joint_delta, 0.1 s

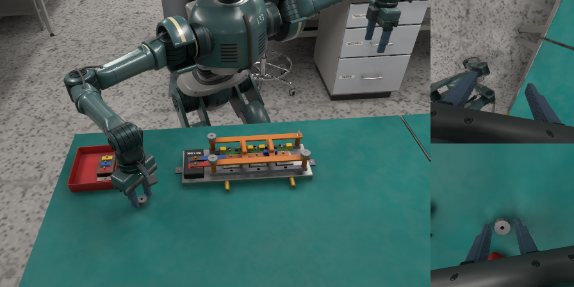R joints 85 82 -82 90 -90 93 -17, 415 -506 23, 0 0 -100, 44 -90 0, 37. L joints 131 71 -100 109 114 -111 110, 362 339 207, 0 -3 -100, 92 -38 1, 80. Torso joints 243. Base. Camera 1084 -616 780, -66 34 -67, 49 87 -4

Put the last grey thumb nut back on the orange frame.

R495501498501499493500500 B500500500
